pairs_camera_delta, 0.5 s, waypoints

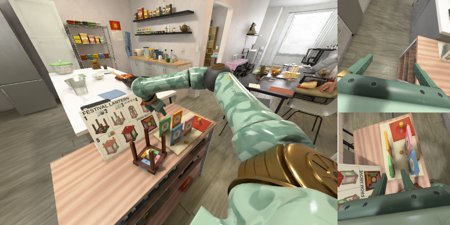R -41 -3 631, 34 48 81, 73 40 -55, 38. L -539 275 89, -47 36 80, 71 -39 59, 110. Base. Head -45 33. Camera 573, 0 -84 -54

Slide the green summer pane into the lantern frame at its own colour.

R: position x=+11 y=+10 z=+37 rotation rx=+5.5 ry=+4.4 rz=-1.0 | L: position x=+0 y=+0 z=+0 | base forward=+0 left=+0 turn_left=+0.0
